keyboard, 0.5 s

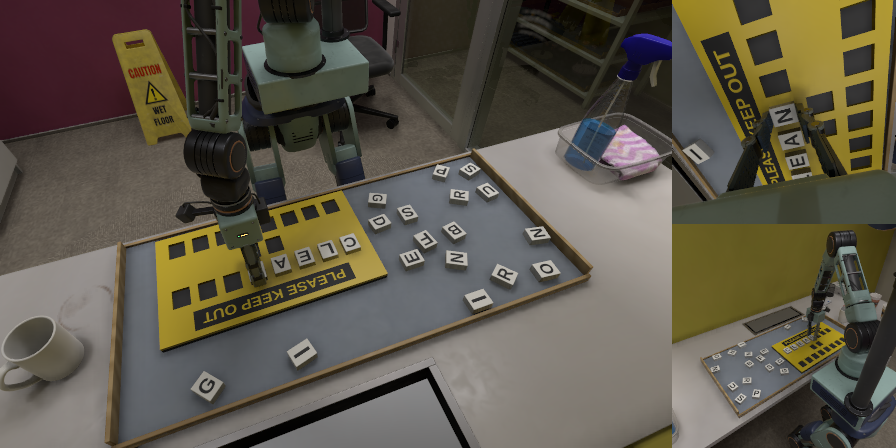R -182 600 428, 0 100 0, -34 0 94, 41. Base. Camera 1400, -3 74 67, 100 4 0

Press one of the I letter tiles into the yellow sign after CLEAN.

> r9 z15
